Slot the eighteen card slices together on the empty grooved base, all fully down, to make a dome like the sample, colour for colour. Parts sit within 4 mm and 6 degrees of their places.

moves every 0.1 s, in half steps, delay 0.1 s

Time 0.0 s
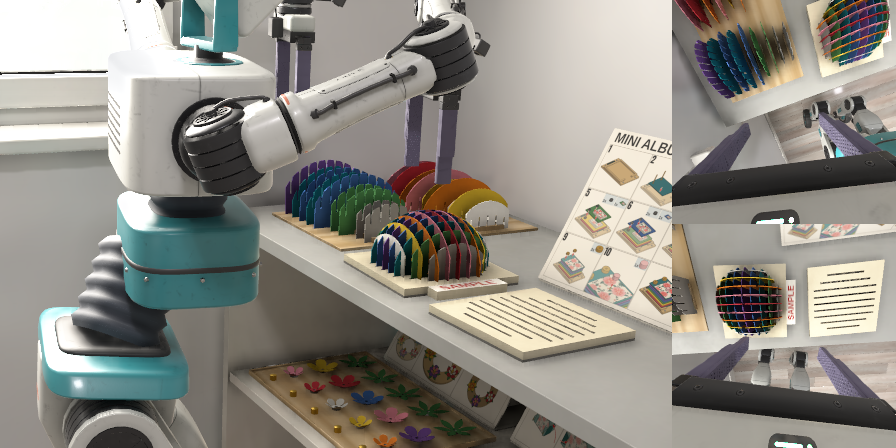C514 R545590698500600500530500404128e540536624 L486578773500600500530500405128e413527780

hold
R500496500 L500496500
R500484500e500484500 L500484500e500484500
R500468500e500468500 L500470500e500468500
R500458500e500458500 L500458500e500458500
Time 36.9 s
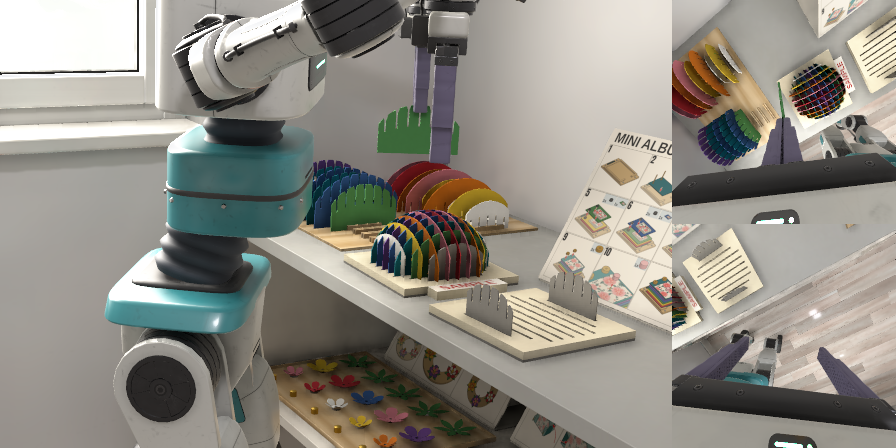C514 R540563601500600500490500400128e510515535 L546574758500600501505501400001e486533795

Re501502501 L549502421500530500500e607528474
L549498421499530499500e597504469
L551498414499532499500e595496461
Re500500500 L555504410500534500500e589484455
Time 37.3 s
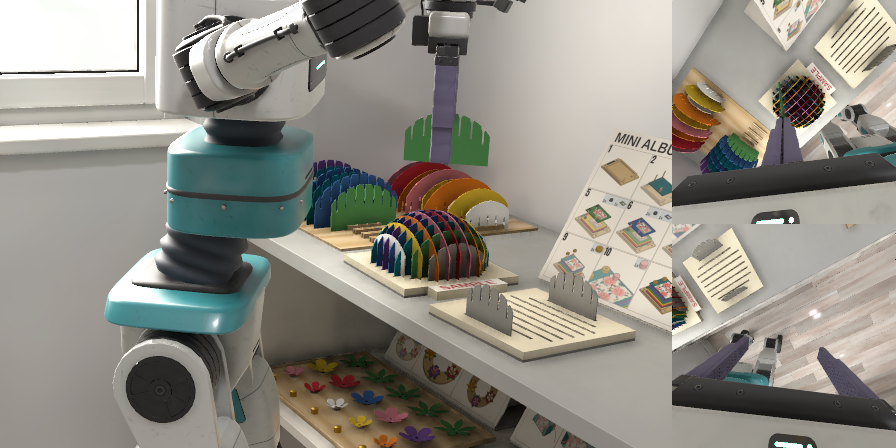C514 R540563601500600500490500400128e510516535 L557575739500600500480500402001e512540789

L555508410500534500500e578472452
L554514411499534499500e570468448
L554520411499534499500e561464448
L554528414499534499500e558474442
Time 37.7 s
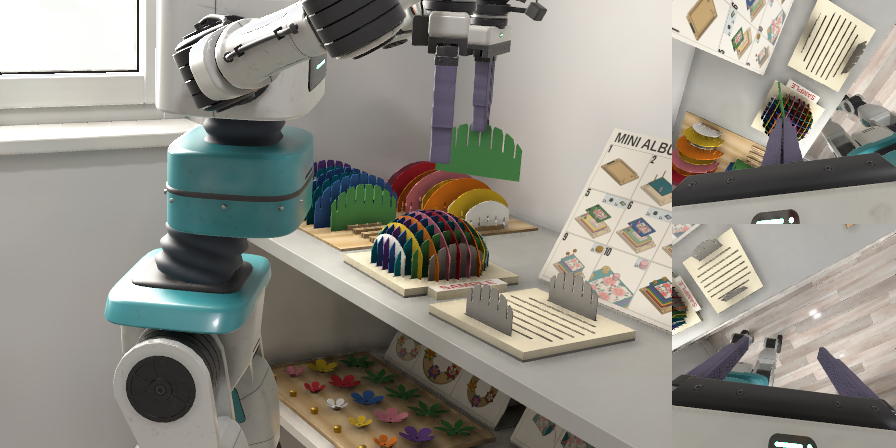C514 R540563601500600500490500400128e510515535 L569576719499600501456500410001e531535778

L554532414497534497500
L552536415497534497500
L551542417499534499500
L551546417497534500500
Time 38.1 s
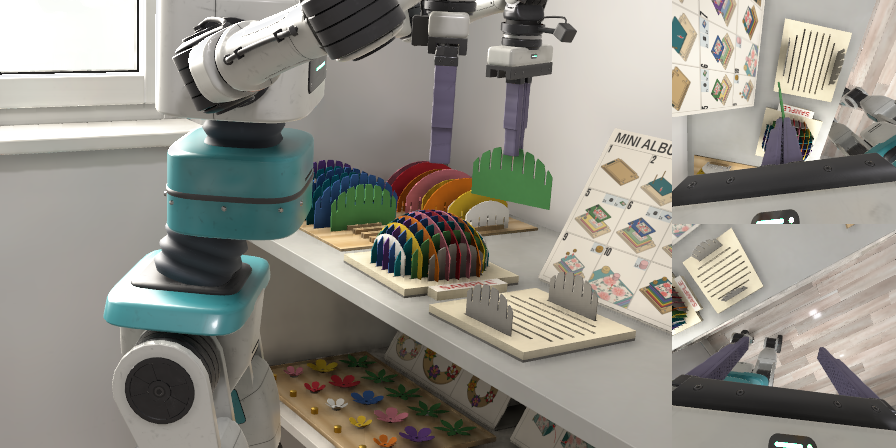C514 R540563601500600500490500400128e510516535 L581583700500600501434501425001e544532763

L549548418497534500500
L549548421499528499500
L549548424499520499500e529516426
L540542435499512499500e520514437
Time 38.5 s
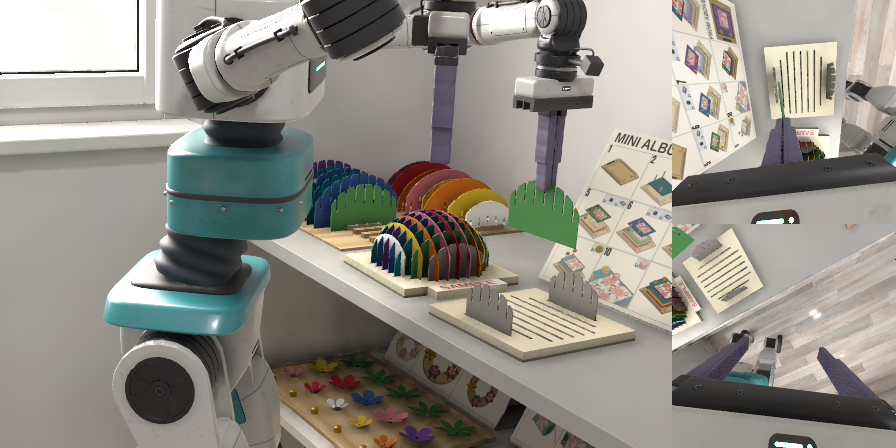C514 R540563601500600500490500400128e510516535 L592593682499600501417500444001e554536745

L528530454e511512457
L518518475e505506476
L507508490
L501502499
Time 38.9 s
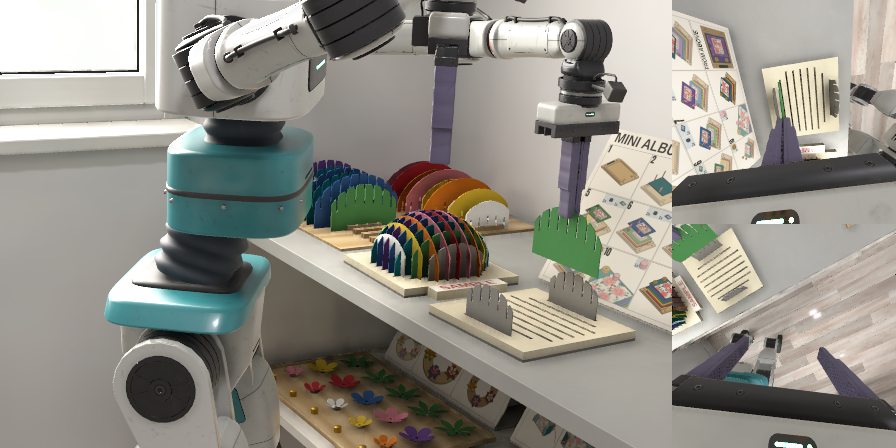C514 R540563601500600500490500400128e510516535 L598600671499600501414500448001e558538733

L499500501499500499500
hold
hold
L503512497501500501500
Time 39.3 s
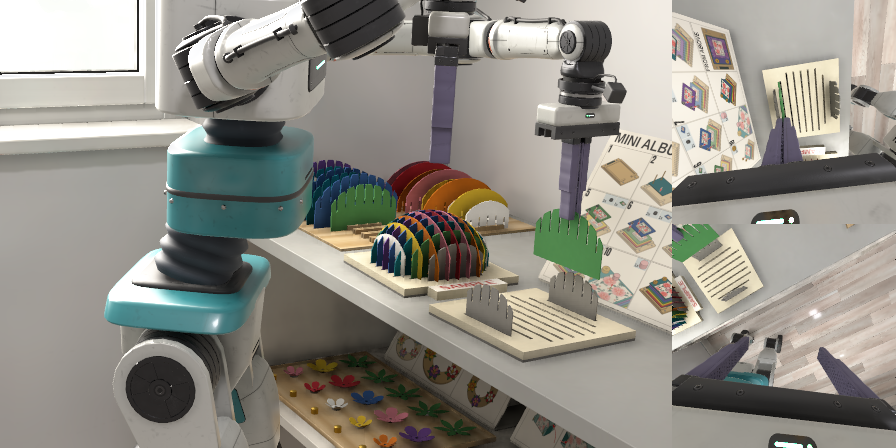C514 R540563601500600500490500400128e510516535 L598600671500600500414500448001e558538734

L506530495507500504500
L504546493511500506500
L502554496508500506500
L500550500
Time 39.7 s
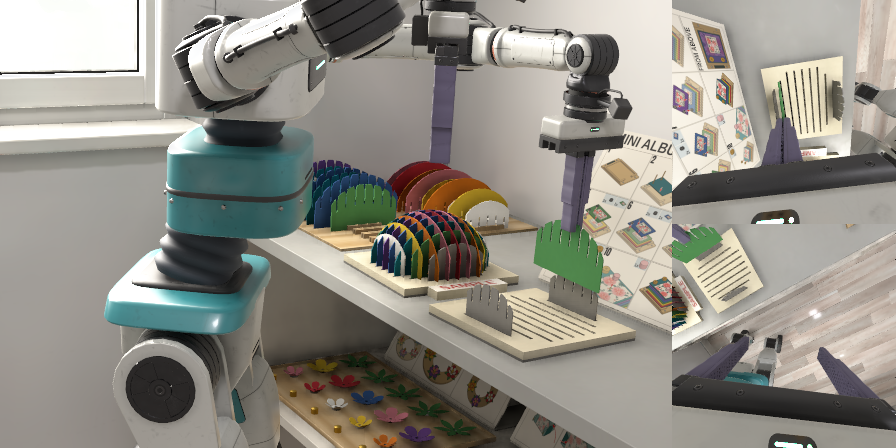C514 R540563601500600500490500400128e510516535 L599606670497600505414500448001e559541729

L501538501501500499500
L500524500
hold
hold
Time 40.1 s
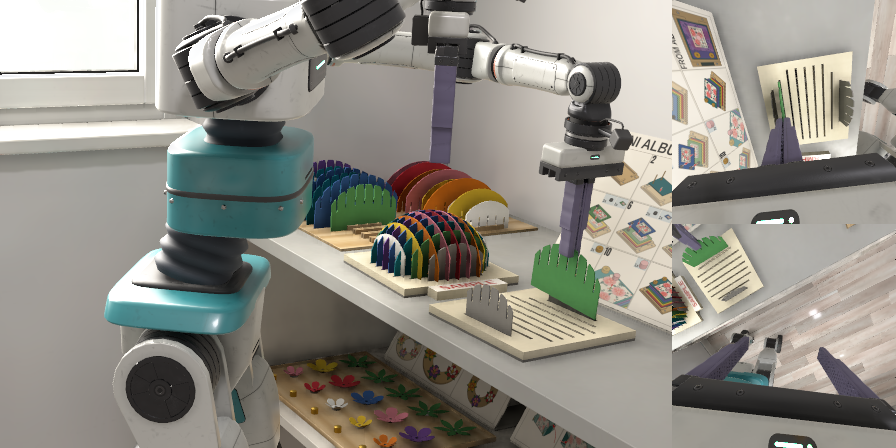C514 R540563601500600500490500400128e510516535 L599615670496600507414500448001e559545727

L501500501
L500506503
L499510501
L500510500
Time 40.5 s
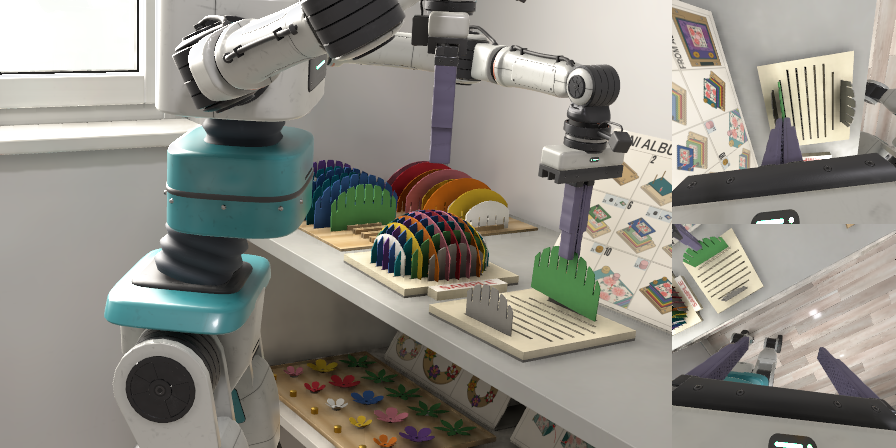C514 R540563601500600500490500400128e510516535 L599616670497600507414501448001e559545727

L500510500
L500508497
L503504494
L503506497497500500500
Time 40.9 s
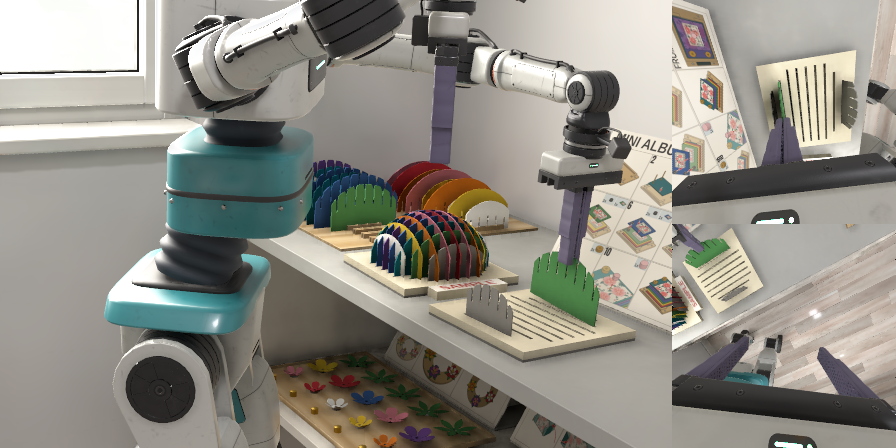C514 R540563601500600500490500400128e510516535 L599618670496600507414500448001e559546727

L499510501496500498500
L497512503493500496500
L498512504493500496500
L498512504493500496500
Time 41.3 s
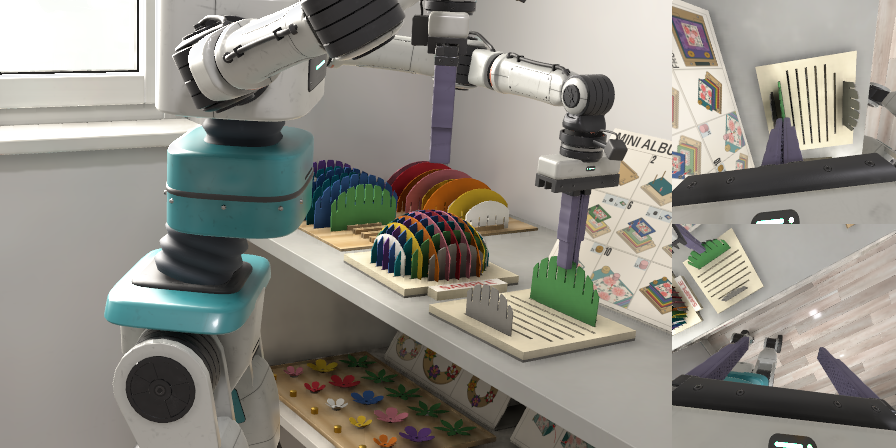C514 R540563601500600500490500400128e510516535 L599620670498600503415500448001e558548730

L496510504494500497500
L497506503
hold
hold
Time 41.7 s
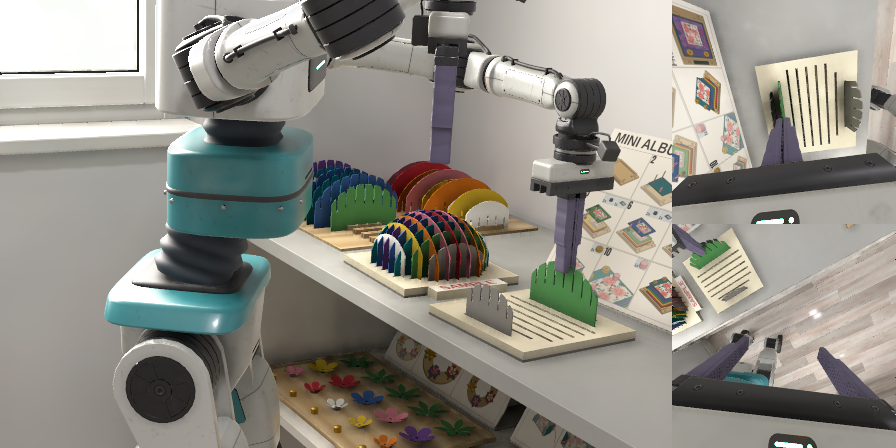C514 R540563601500600500490500400128e510516535 L598621671500600500414500448001e557549734

hold
L500500500500500500511
hold
hold
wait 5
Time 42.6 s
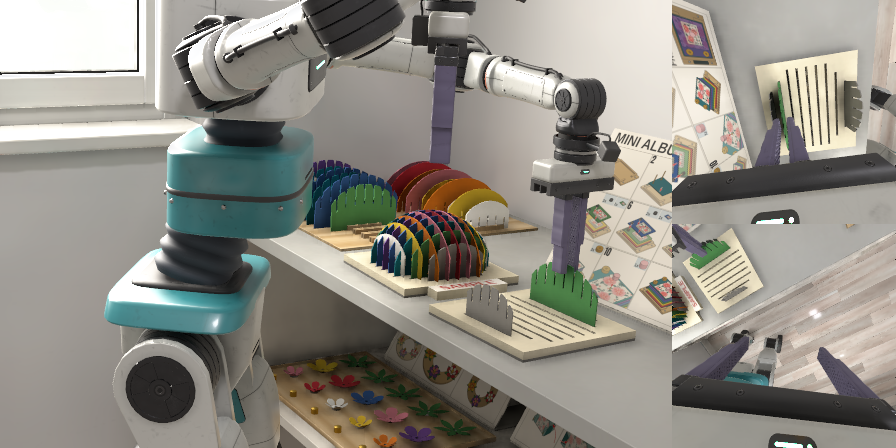C514 R540563601500600500490500400128e510516535 L598621671500600500414500448012e557549734

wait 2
L500472500
L500440500e503468503
L500416500e503456503
L498406504500498500506e503452503
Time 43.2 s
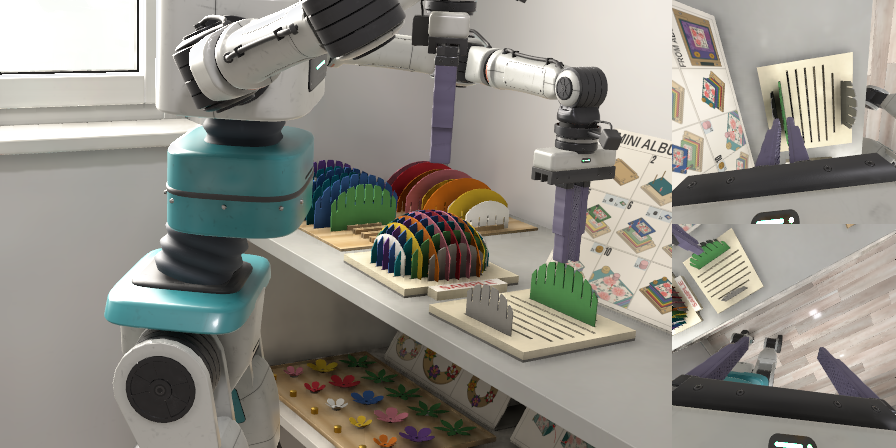C514 R540563601500600500490500400128e510516535 L598615671500600500414500448012e557546734

L490414518500492500500e498458516
L478430535500486500500e490468536
L464456561500478500500e481482562
L452480581500470503500e468492585
